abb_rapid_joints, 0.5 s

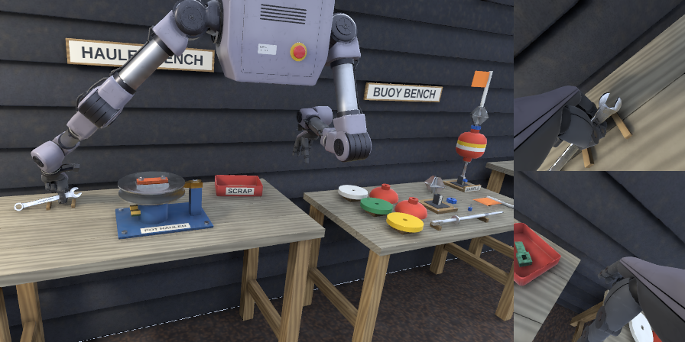R joints -27 6 129 3 -65 4, 330 -290 182, 0 0 -100, 100 0 0, 96, tips 15 -12 123, 26 105 124, 5 106 125, -16 106 122, -40 102 103. L joints -3 44 52 80 -33 -45, 331 642 21, -5 -2 -100, -100 -7 5, 0, tips 16 -46 122, 21 -54 125, 5 -50 123, -12 -43 56, -28 -41 50. Torso joints 618. Base. Camera -1014 333 580, 91 -29 -31, -28 -96 8
T_ROB_R: MoveAbsJ [-26.6,6.4,128.6,3.1,-64.9,4.4], vmax, fine, tool0;
T_ROB_R: g_MoveTo 96.0;
T_ROB_R: Set_thumb [15.0,-12.1,123.1];
T_ROB_R: Set_index [25.9,105.4,124.4];
T_ROB_R: Set_middle [5.0,106.3,125.3];
T_ROB_R: Set_ring [-16.1,106.2,121.7];
T_ROB_R: Set_little [-39.7,102.0,103.2];
T_ROB_L: MoveAbsJ [-2.7,44.0,51.7,79.7,-32.9,-44.6], vmax, fine, tool0;
T_ROB_L: g_MoveTo 0.0;
T_ROB_L: Set_thumb [15.7,-46.1,121.8];
T_ROB_L: Set_index [21.1,-54.4,124.6];
T_ROB_L: Set_middle [5.0,-49.5,123.1];
T_ROB_L: Set_ring [-11.8,-43.2,55.8];
T_ROB_L: Set_little [-27.8,-40.6,50.4];
Set_torso [617.8];
Set_base [0.0,0.0,0.0];

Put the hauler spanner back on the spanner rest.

T_ROB_R: Set_thumb [15.0,-12.0,123.1];
T_ROB_L: MoveAbsJ [-2.8,44.0,51.8,79.7,-32.8,-44.5], vmax, fine, tool0;
T_ROB_L: g_MoveTo 31.9;
T_ROB_L: Set_thumb [14.8,-24.0,124.6];
T_ROB_L: Set_index [22.5,-70.6,125.1];
T_ROB_L: Set_middle [5.0,-70.6,125.2];
T_ROB_L: Set_ring [-11.5,-40.2,65.4];
T_ROB_L: Set_little [-27.2,-38.5,57.6];
Set_base [-0.3,0.0,0.0];
